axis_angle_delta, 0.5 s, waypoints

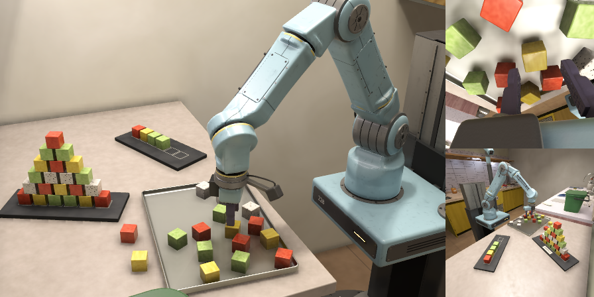R 534 149 941, 0 0 -100, -52 -85 0, 46. Base. Camera 865 959 1543, -32 -83 -45, -93 36 0

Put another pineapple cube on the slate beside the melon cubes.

position: -0.3 -0.3 -3.4; rotation: 0.00 -0.03 -1.00 1.3
